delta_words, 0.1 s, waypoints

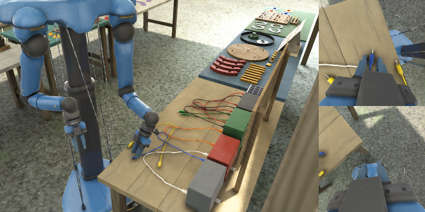R -363 962 1004, 20 91 -35, -87 0 -50, 30. L -89 1044 1054, -35 91 -20, -49 0 87, 30. Base. Camera 1079, 2 57 82, 100 -4 0

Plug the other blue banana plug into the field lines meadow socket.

R right 0 L down 11 tipaway 0 B500500500
